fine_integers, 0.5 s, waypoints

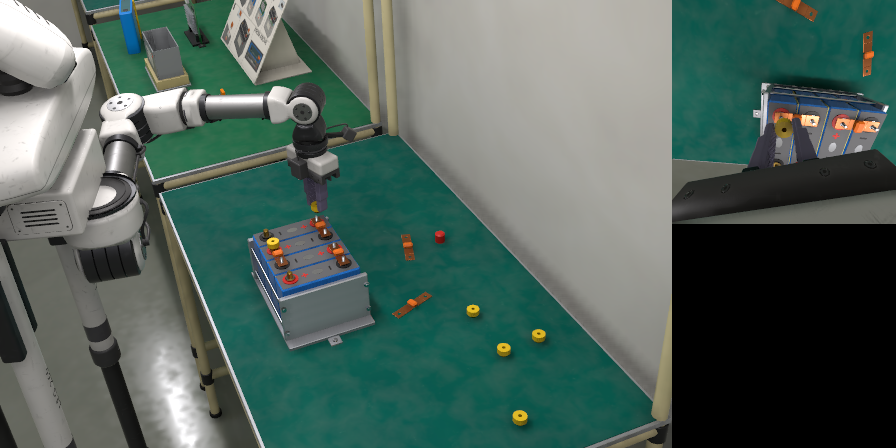R 580 308 180, -1 0 -100, 61 -79 0, 23. Base. Camera 643 -1204 1160, -2 82 -57, 100 -4 -8
58000,30782,18026,29723,10140,-122,2329,0,0,0

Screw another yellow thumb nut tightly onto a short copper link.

57475,30907,17609,29524,10667,-113,0,-26,-38,-1
